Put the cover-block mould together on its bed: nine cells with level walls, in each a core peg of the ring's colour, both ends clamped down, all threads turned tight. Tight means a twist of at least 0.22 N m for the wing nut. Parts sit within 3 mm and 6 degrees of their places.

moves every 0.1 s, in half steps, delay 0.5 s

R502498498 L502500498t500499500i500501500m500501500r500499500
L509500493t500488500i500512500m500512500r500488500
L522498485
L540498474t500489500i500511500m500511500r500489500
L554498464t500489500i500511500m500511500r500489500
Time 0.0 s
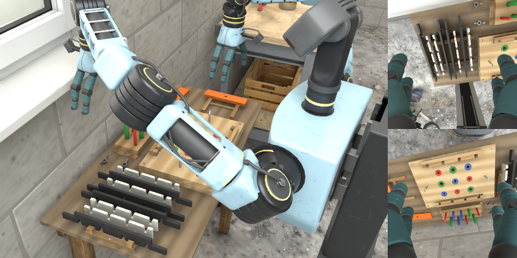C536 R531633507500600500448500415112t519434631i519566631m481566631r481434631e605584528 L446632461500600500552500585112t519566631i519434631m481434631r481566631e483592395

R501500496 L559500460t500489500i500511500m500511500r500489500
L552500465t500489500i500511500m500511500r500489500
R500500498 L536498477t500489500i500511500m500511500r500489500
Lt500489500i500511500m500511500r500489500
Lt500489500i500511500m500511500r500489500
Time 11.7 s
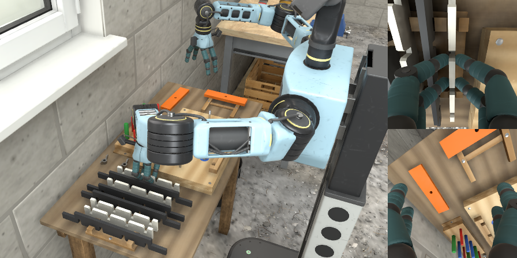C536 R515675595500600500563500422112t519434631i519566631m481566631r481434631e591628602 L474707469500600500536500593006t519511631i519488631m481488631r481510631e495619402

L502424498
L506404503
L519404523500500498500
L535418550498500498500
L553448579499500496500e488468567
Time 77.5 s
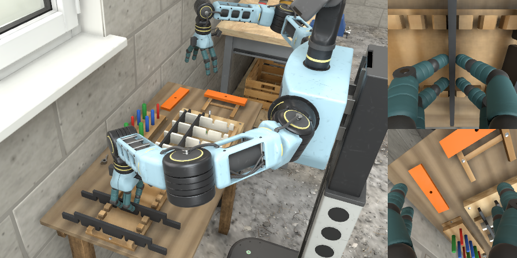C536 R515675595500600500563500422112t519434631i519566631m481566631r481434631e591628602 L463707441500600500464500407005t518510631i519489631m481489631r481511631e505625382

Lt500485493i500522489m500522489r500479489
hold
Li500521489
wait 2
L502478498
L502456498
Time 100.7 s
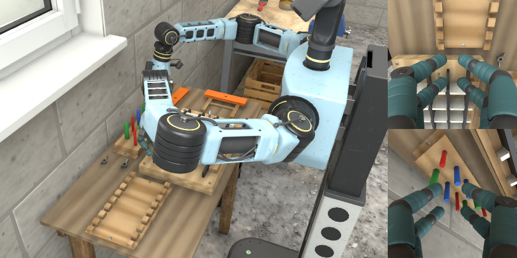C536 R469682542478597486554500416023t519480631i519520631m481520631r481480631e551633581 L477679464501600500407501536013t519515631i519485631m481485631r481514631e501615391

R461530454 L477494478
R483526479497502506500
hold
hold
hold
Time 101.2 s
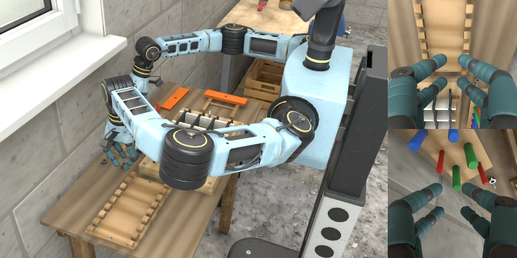C536 R451686522469593481551500414023t519480631i519520631m481520631r481480631e539635562 L459675449501600501407501536013t519515631i519485631m481485631r481514631e503617386

hold
hold
hold
R506496503 L503498505
hold
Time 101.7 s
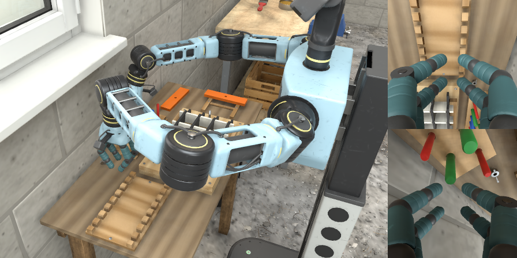C536 R448689519467592480551500414023t519480631i519520631m481520631r481480631e538637559 L458675448500600500407500536013t519515631i519485631m481485631r481514631e504617386

hold
R504498503
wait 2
R500512502
R498526502
R500534502
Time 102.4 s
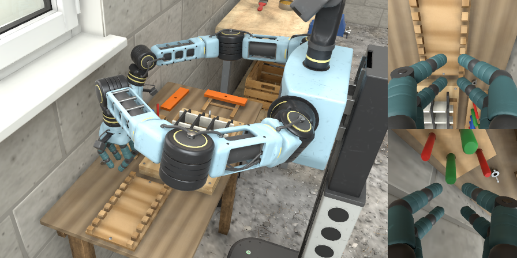C536 R448689519467592480551500414023t519480631i519520631m481520631r481480631e538637559 L458675448500600500407500536013t519515631i519485631m481485631r481514631e503617386

R502534502
R504524501
hold
hold
hold
hold
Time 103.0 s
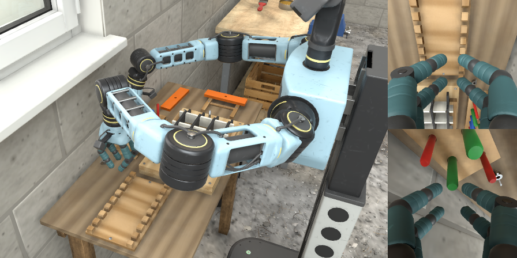C536 R448694519467592480551500414023t519480631i519520631m481520631r481480631e538639558 L458675448500600500407500536013t519515631i519485631m481485631r481514631e503617386

Rt500506500i500496500m500496500r500504500
hold
Rt500506500i500496500m500495500r500505500
Rt500506499i500496500m500495500r500505500
Rt500506499i500496500m500496500r500504500
Rt500501500i500501500m500496500r500504500
Rm500495500r500505500
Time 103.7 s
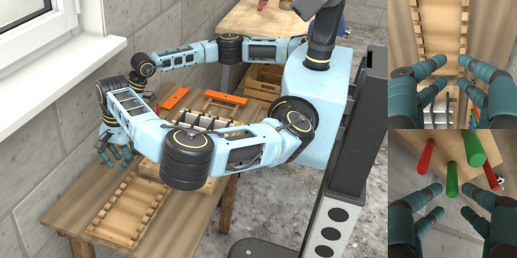C536 R448696519467592480551500414020t519482631i519518631m481518631r481482631e538640558 L458675448500600500407500536013t519515631i519485631m481485631r481514631e503617386

Ri500500499
Rm500495500r500505500
Ri500499500m500495500r500505500
hold
Rt500505498i500495498m500496498r500504498
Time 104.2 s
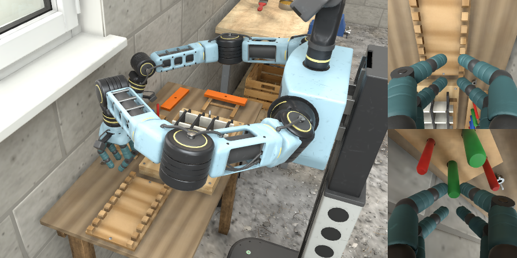C536 R448696519467592480551500414013t519487631i519517632m481512631r481488631e538640558 L458675448500600500407500536013t519515631i519485631m481485631r481514631e503617386

Rt500511495i500486494m500488493r500512493
Rt500516493i500477490m500480488r500520488
R502488502t500515493i500476489m500479487r500521487
R502470502m500480488r500520488
R504446501
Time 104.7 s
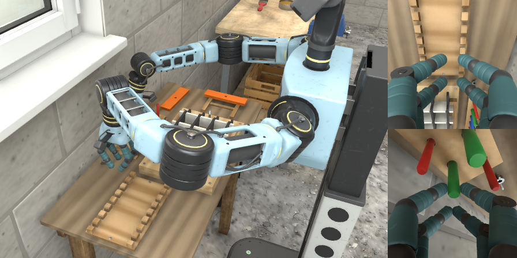C536 R448696519467592480551500414013t519487631i519517631m481507631r481493631e538640558 L458675448500600500407500536013t519515631i519485631m481485631r481514631e503617386

R504420501500498502500
R510402498500494500500
R521392495500488500500
R545408485500484500500
R577440471500482500500
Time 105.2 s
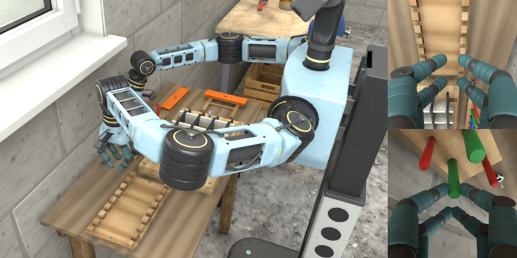C536 R448692519467592480551500414009t519490630i519515630m481505630r481495630e538638558 L458675448500600500407500536013t519515631i519485631m481485631r481514631e503617386

R603472461500482500500
R618490457500482500500
R622498454500482498500
R622500454500482498500
R620506454500482498500
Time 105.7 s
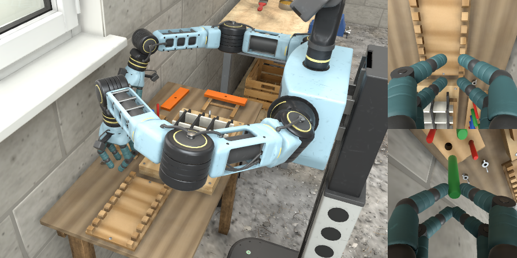C536 R453673517468592478557500418009t519490630i519515630m481505630r481495630e540630564 L458675448500600500407500536013t519515631i519485631m481485631r481514631e503617386

R618514455498480498500
R598534464498482498500
R564560477498484498500
R532572489e509530507
R512568498500494498500e504528501
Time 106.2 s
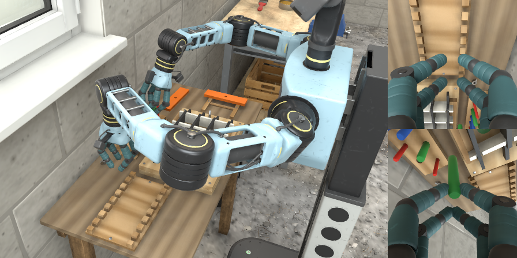C536 R478672507470592475567502426009t519490630i519515630m481505630r481495630e547631576 L458675448500600500407500536013t519515631i519485631m481485631r481514631e503617386

R504548501e502516500
R504528501
hold
hold
hold
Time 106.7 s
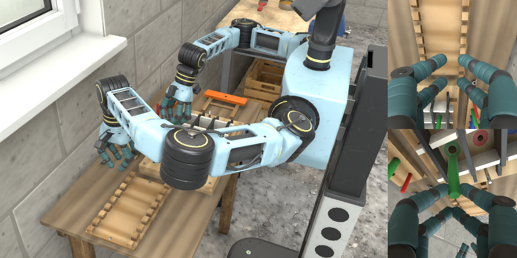C536 R490683502473592472574501432009t519490630i519515630m481505630r481495630e551635579 L458675448500600500407500536013t519515631i519485631m481485631r481514631e503617386

hold
R500502502498500498500
R498506502496498497500
R498510502
R498510502498500498500
R500510500
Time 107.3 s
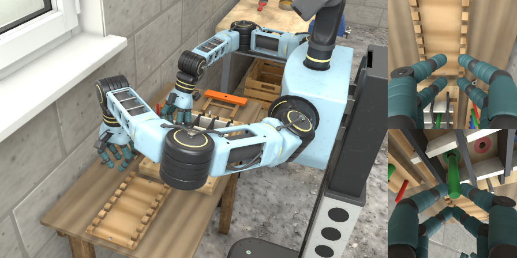C536 R490686502473592472574501433009t519490630i519515630m481505630r481495630e551637579 L458675448500600500407500536013t519515631i519485631m481485631r481514631e503617386

R502508500
R504506501
hold
hold
R502502500
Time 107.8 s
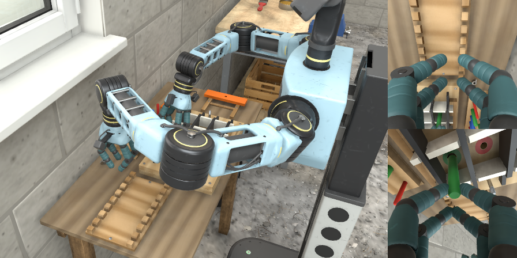C536 R489688503475592470574498433009t519490630i519515630m481505630r481495630e550638579 L458675448500600500407500536013t519515631i519485631m481485631r481514631e503617386

R502504500
R502508500
R502512502
R504514503
R504512501
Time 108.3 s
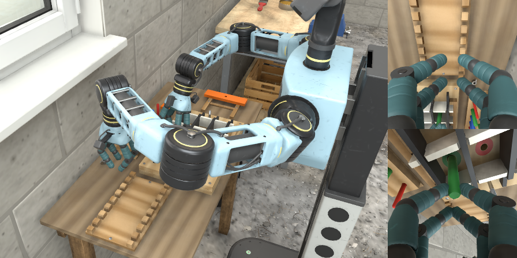C536 R489689503475592470574498433009t519490630i519515630m481505630r481495630e550638579 L458675448500600500407500536013t519515631i519485631m481485631r481514631e503617386

R504512501
hold
hold
hold
R502500500
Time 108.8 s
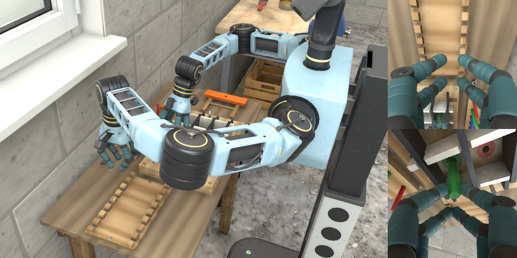C536 R489692503475592470574498433009t519490630i519515630m481505630r481495630e551639579 L458675448500600500407500536013t519515631i519485631m481485631r481514631e503617386

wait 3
Rt500512495i500480491m500483490r500517490
Rt500505498i500491497m500493497r500507497
Rt500499500i500501500m500501500r500499500
Rt500497500i500503500m500503500r500497500
Rt500496500i500505500m500504500r500496500
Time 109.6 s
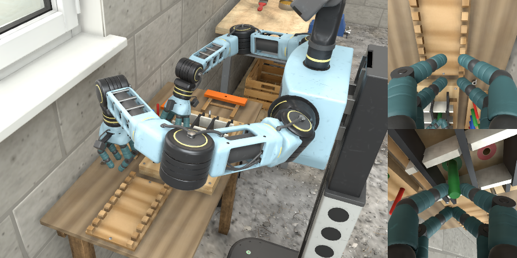C536 R489693503475592470574498433011t519489630i519516631m481506630r481494630e551640579 L458675448500600500407500536013t519515631i519485631m481485631r481514631e503617386

Rt500493500i500507500m500510500r500490500
Ri500505500m500510500r500490500
Ri500500501m500509501r500492501
Ri500497501r500495501
hold
R502496500
R502488500
R502476502i500499499
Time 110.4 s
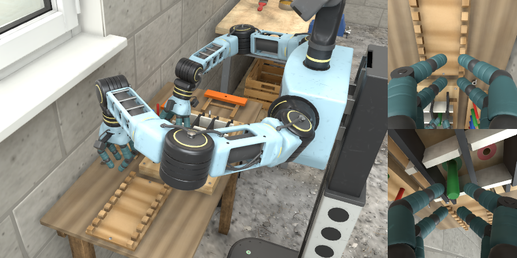C536 R489693502476592470574498433025t519481631i519523631m481516630r481484630e551640579 L458675448500600500407500536013t519515631i519485631m481485631r481514631e503617386

R495468507500502500500
R486464514500508500500
R461472532500520502500
R434482551500532502500
R413490568500540502500
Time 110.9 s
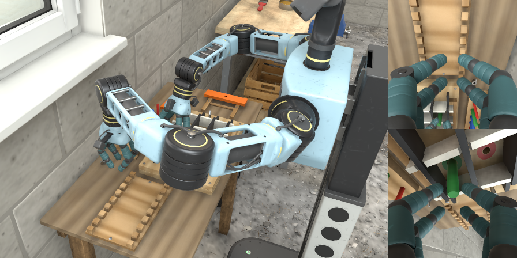C536 R489691502475592470574498433022t519481631i519519632m481519631r481481631e551639579 L458675448500600500407500536013t519515631i519485631m481485631r481514631e503617386

R402494574502546500500
R399494578502548502500
R397494577502548502500
R399496576502548502500
R406498573502546502500
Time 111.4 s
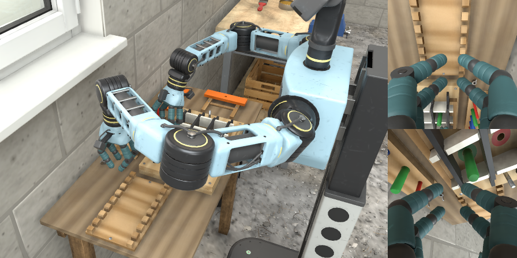C536 R479686510471592474563498422022t519481631i519519631m481519631r481481631e550637578 L458675448500600500407500536013t519515631i519485631m481485631r481514631e503617386

R426508558502536502500
R454520537502524502500
R479522519
R493514509
R499506504
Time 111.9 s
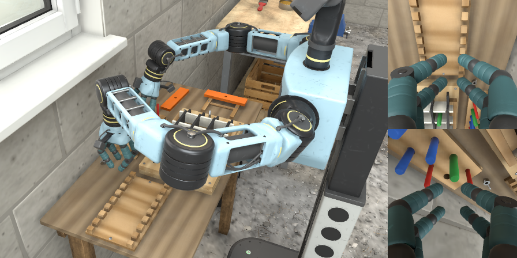C536 R458686526465592486534499406022t519481631i519519631m481519631r481481631e544636571 L458675448500600500407500536013t519515631i519485631m481485631r481514631e503617386

hold
hold
hold
R504510501
R506524501502502502500
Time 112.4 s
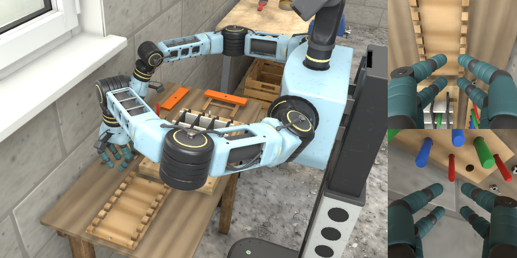C536 R451689531463592490524499403022t519481631i519519631m481519631r481481631e542637567 L458675448500600500407500536013t519515631i519485631m481485631r481514631e503617386

R506532501
R504534501
R504524501
hold
hold
hold
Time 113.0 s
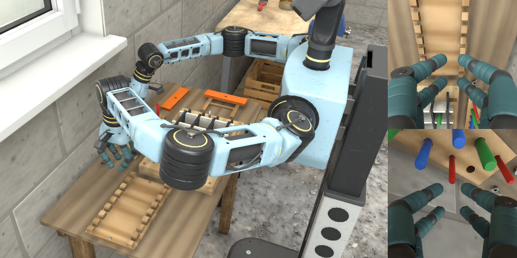C536 R451692531462592491523500403022t519481631i519519631m481519631r481481631e542638567 L458675448500600500407500536013t519515631i519485631m481485631r481514631e503617386

hold
Rt500504500i500496500m500495500r500505500
hold
Rm500495500r500505500
Rt500504501i500496501m500495500r500505500
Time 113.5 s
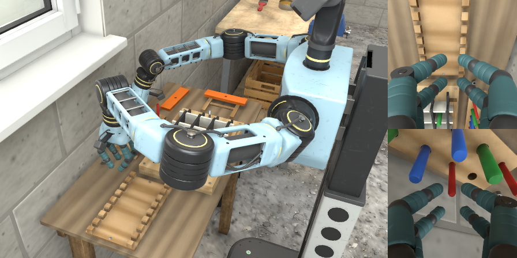C536 R451696531462592491523500403022t519481631i519519631m481519631r481481631e542640567 L458675448500600500407500536013t519515631i519485631m481485631r481514631e503617386

Ri500496500m500495500r500505500
Rt500504500i500496500m500495500r500505500
Rt500506500i500495500m500495500r500505500
Rt500506500i500495500m500495500r500505500
Rt500500499i500500499m500495500r500505500
Rt500505497i500491496m500494497r500507497
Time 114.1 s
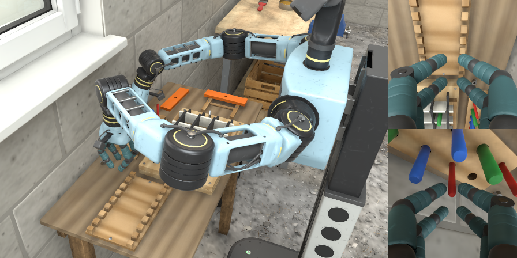C536 R451696531462592491523500403011t519486631i519514631m481512631r481488631e542640567 L458675448500600500407500536013t519515631i519485631m481485631r481514631e503617386

Rt500510495i500483492m500487493r500513493
Rt500514493i500478489m500481488r500519488
R504486501m500482489
R504466501m500482490
R502438502
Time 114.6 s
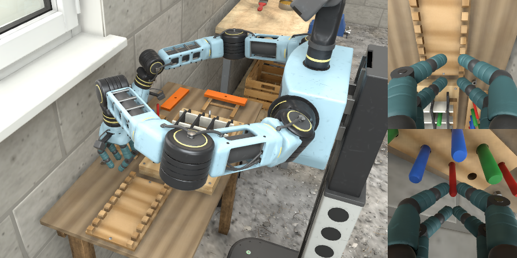C536 R451696531462592491523500403007t519489631i519512631m481507631r481493632e542640567 L458675448500600500407500536013t519515631i519485631m481485631r481514631e503617386

R502412502500498500500t500513495i500479489
R509392497500496500500
R520380491500492500500
R544396474500490500500
R575430457500490500500e519466531
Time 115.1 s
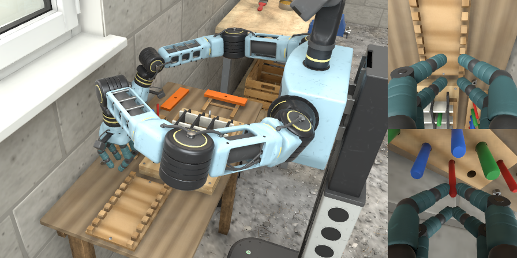C536 R451691531462592492523501403004t519491630i519511631m481505630r481495630e542638568 L458675448500600500407500536013t519515631i519485631m481485631r481514631e503617386

R600466440500490500500e528480541 Le497494508
R615488433500490498500
R620498427498490498500
R620502427498490498500
R620502427498490498500
